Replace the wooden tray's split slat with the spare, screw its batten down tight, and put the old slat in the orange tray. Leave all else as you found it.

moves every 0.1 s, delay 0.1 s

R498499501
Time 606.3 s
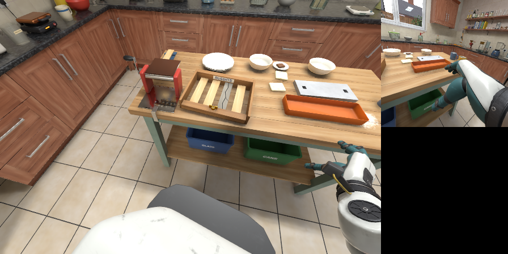C554 R599606296508575566581456539096t515488623i521606624m504606625r487607622l472604602e618540204 E525553

R499496501e500500496
R499489500e499493495
R499481500e499483496
R498474500e499477496
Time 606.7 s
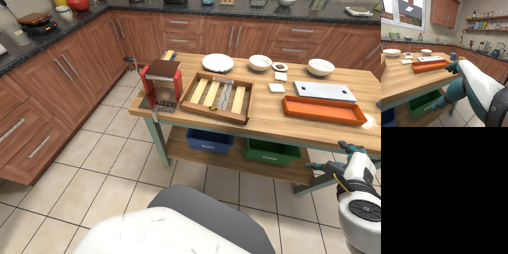C554 R599606296508575566581456539096t515488623i521606624m504606625r487607622l472604602e618542204 E525553

R498471501e498477493
R498474501e499479494
R499478500e499480497
R499479501e500478499
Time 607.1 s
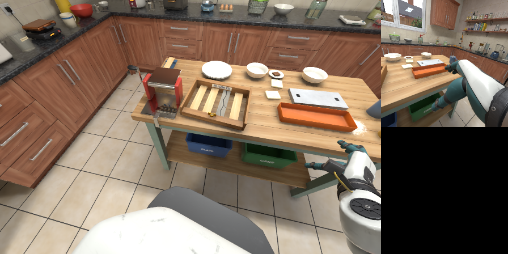C553 R599604298508575566581456539096t515488623i521606624m504606625r487607622l472604602e619541205 E525553

R499479501e500479499
R499482501e500480500
R499487501e500480505
R498493501
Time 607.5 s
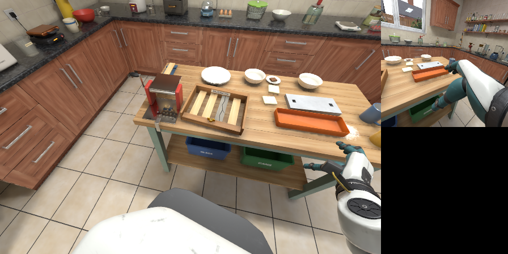C553 R600605299508575566581456539096t515488623i521606624m504606625r487607622l472604602e619539206 E525553

R498498501
hold
hold
hold
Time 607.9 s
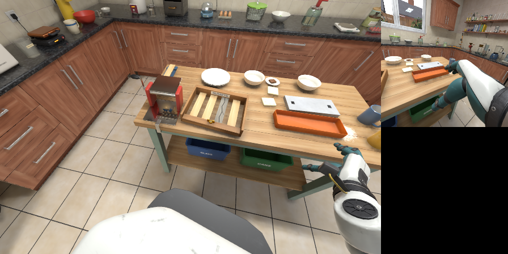C553 R600607299508575566581457539096t515488623i521606624m504606625r487607622l472604602e619539209 E525553

hold
B500503503
B500512509
B500523517
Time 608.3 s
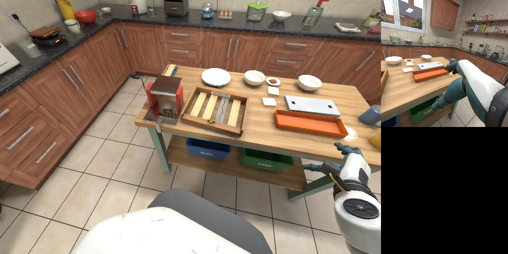C553 R600607299508575566581457539096t515488623i521606624m504606625r487607622l472604602e618539208 E525553

B501533526
B501542534
B500551540
B499557544
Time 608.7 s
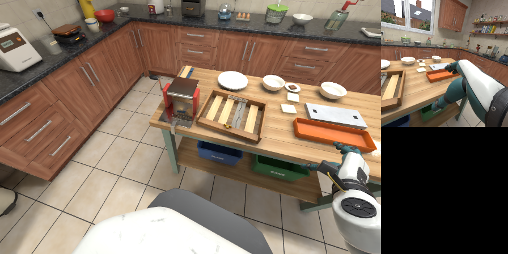C553 R599607299508575566581456540096t515488623i521606624m504606625r487607622l472604602e619538208 E525553

B499561549
B499564552
B499566553
B499568553
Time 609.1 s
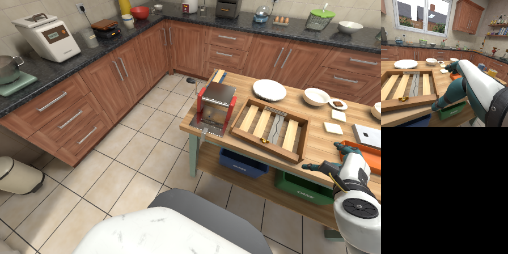C553 R599607299508575565581457540096t515488623i521606624m504606625r487607622l472604602e619538209 E525553

B499564551
B499561548
B500556544
B500548538
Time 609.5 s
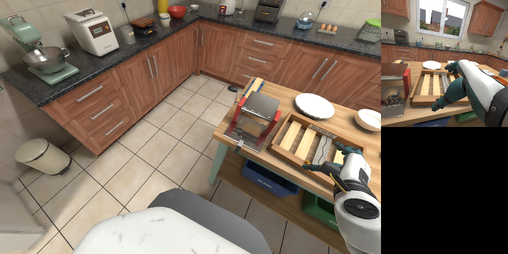C553 R600607299508575565581457540096t515488623i521606624m504606625r487607622l472604602e619539207 E525553

B500540532
B500530524
B500520516
B500509507
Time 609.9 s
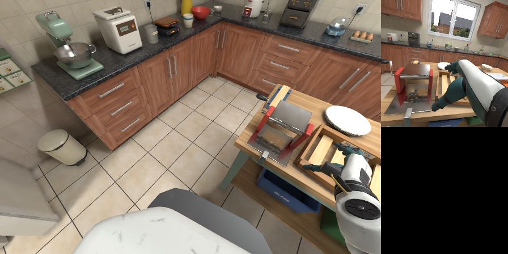C553 R601607298509575565581456539096t515488623i521606624m504606625r487607622l472604602e621539205 E525553

hold
hold
hold
hold
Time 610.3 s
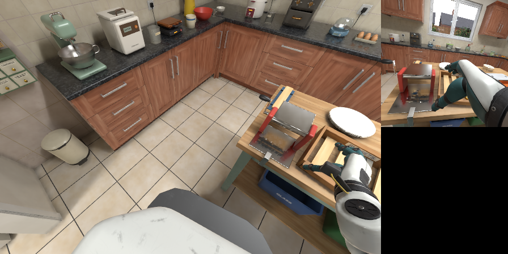C553 R600607299508575566581457539096t515488623i521606624m504606625r487607622l472604602e618539208 E525553

hold
hold
hold
hold
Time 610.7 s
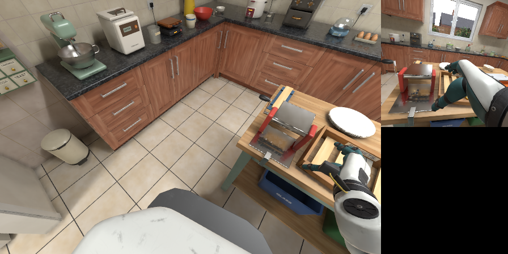C553 R600607299508575566581456539096t515488623i521606624m504606625r487607622l472604602e619539208 E525553

R499499500
E488499
E463497
E430495
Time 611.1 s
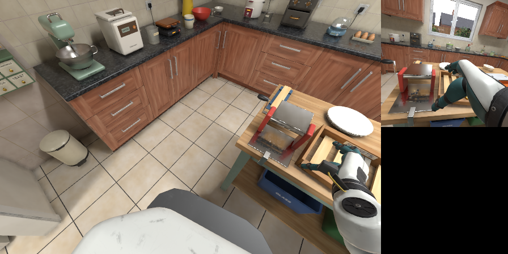C553 R598607301507575566580456541096t515488623i521606624m504606625r487607622l472604602e619539212 E524553

E398492
E372490
E356489
E353489
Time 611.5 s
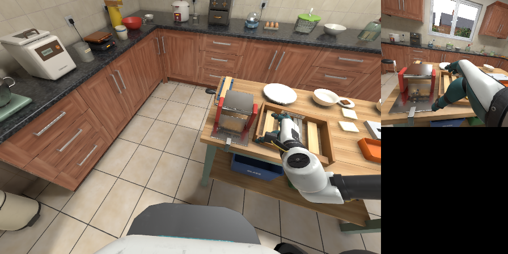C551 R558607338478575562555456571096t515488623i521606624m504606625r487607622l472604602e616539265 E499551

E362489
E383491
E414493
E449496
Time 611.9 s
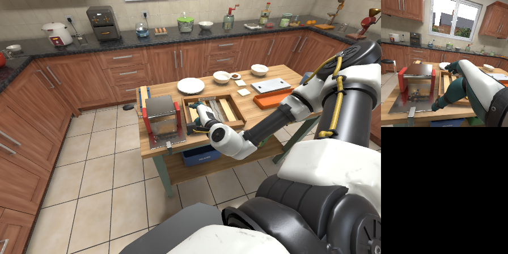C548 R489608354448575541507456590096t515488623i521606624m504606625r487607622l472604602e577540325 E466548

hold
hold
hold
hold
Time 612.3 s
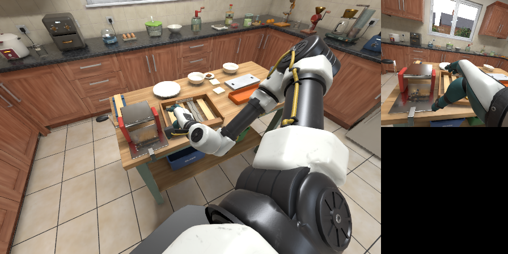C548 R474608352443575534496456590096t515488623i521606624m504606625r487607622l472604602e564540334 E459548

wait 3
R499499500
R500499502501500498500
R502499506502501497500
R505499509503502495500
R507499512503503494500
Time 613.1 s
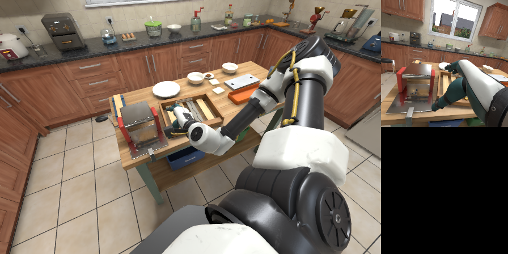C548 R474608354445576535495455589096t515488623i521606624m504606625r487607622l472604602e565541334 E459548

R508498514504503493500
R510498517504503491500
R513499519504503489500
R515499521504504488500
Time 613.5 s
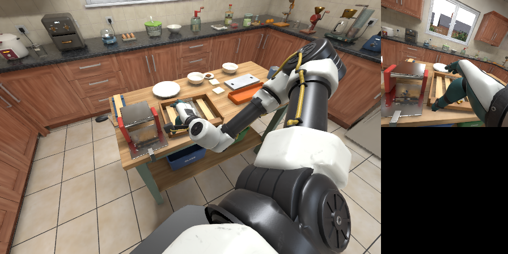C548 R479609360454579541494452587096t515488623i521606624m504606625r487607622l472604602e568542332 E459548

R517499522504504487500
R519499523504504486500
R521500524503504486500
R522500523502504485500
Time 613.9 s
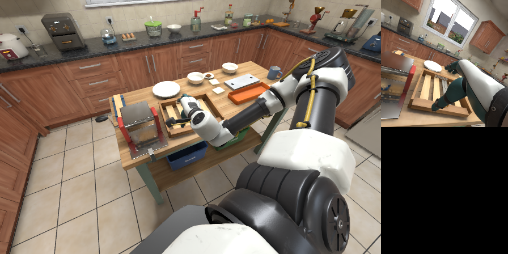C548 R486609368469583546490449585096t515488623i521606624m504606625r487607622l472604602e574545328 E459548

R523501523501504484500
R524502522499503484500
R524503521498502484500
R524504518497501484500
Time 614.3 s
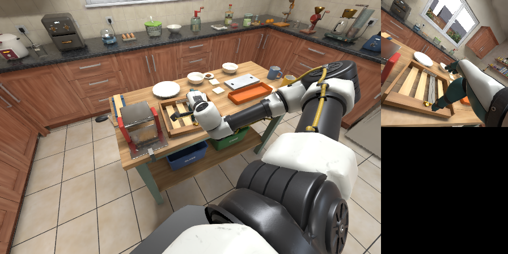C548 R498610380493587548482451586096t515488623i521606624m504606625r487607622l472604602e580551324 E459548

R523506517496500484500
R522507515494499485500
R520508513493497486500
R517510510492495487500
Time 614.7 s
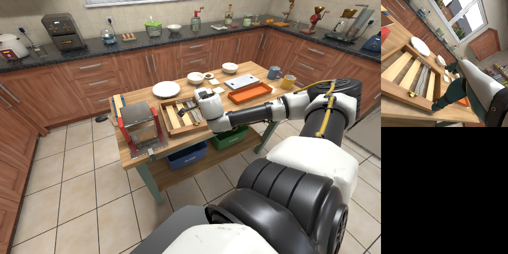C548 R509613387513590542473462589096t515488623i521606624m504606625r487607622l472604602e584559320 E459548

R515511509492494488500
R511511508492493489500
R507512506492491491500e499525493
R504512505492489492500e497532491
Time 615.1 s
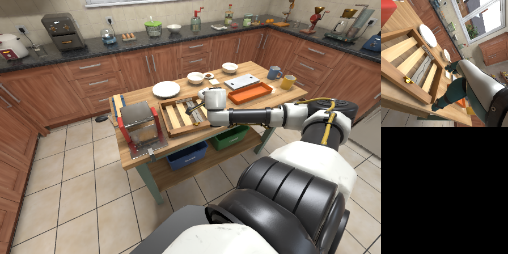C548 R516618391525591533460479589096t515488623i521606624m504606625r487607622l472604602e586569316 E459548

R500513504492488494500e495534492
R498512503493487495500e494525496
R495512503493487496500e492525496
R492510502495486497500
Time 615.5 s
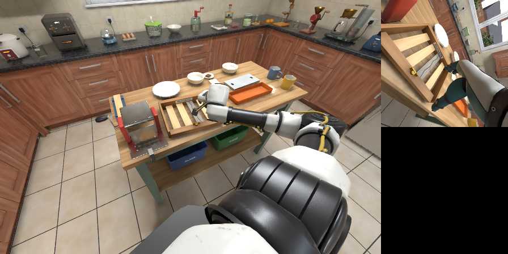C548 R518624392529592526445494583096t515488623i521606624m504606625r487607622l472604602e584581314 E459548

R489510501496486498500
R488508501497486499500
R487507501497486500500
R486506501498487500500
